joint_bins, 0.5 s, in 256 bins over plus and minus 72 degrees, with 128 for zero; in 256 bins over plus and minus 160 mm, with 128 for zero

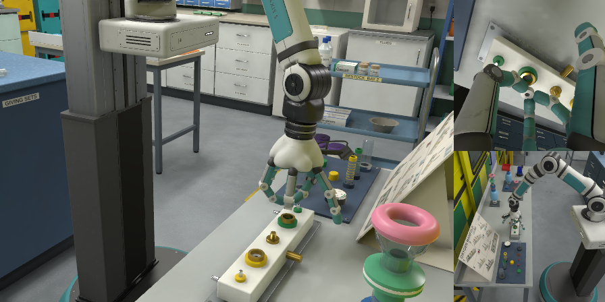R joints 29 56 93 -5 32 93, 546 -276 81, -2 -4 -100, -46 -89 4, 15, tips 0 -17 132, 96 -31 141, 8 11 132, -10 13 133, -96 -31 141. Torso joints 814. Base. Camera 720 -1065 515, -35 86 -38, 92 39 4

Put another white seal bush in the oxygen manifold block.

128 128 128 128 128 128 1 128 128 128 127 128 129 129 128 128 128 128 127 128 128 128 128 128 128 128
